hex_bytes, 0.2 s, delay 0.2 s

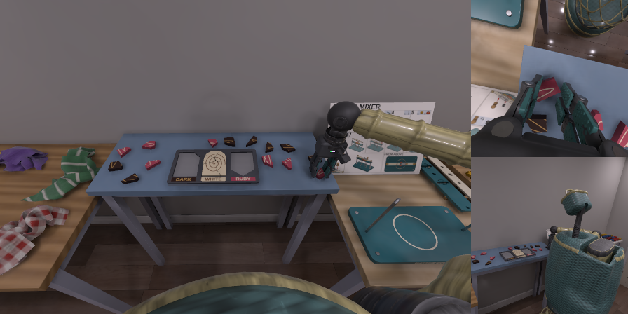R 315 539 493, 0 100 0, -100 0 6, 36. Head -16 44. Camera 566, 0 69 72, 100 0 0

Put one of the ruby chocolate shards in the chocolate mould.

7F483B6FD7F9801891B8C800800
